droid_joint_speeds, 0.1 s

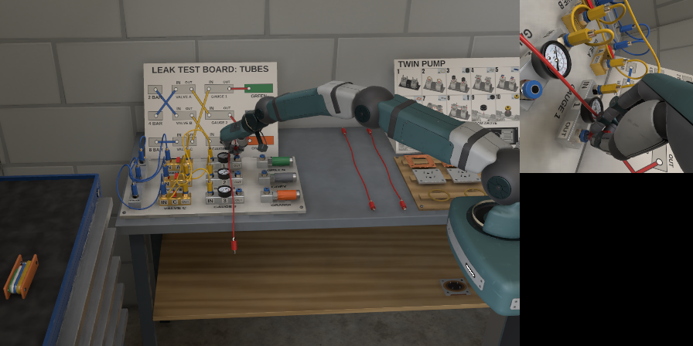R joints 49 77 39 18 -44, 590 -626 876, -13 -49 -86, 97 -26 0, 1, tips 15 40 124, 23 51 125, 4 59 126. Torso joints 661. Base. Camera 633 1034 1797, -6 -85 -52, -100 7 0

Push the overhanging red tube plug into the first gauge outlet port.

[0.00, 0.07, -0.08, 0.01, 0.00, 1.00, 0.000, 0.000, 0.000, 0.000, 0.000, 0.000, 0.000, 0.000, 0.000, 0.000, 0.000, 0.000, 0.00]
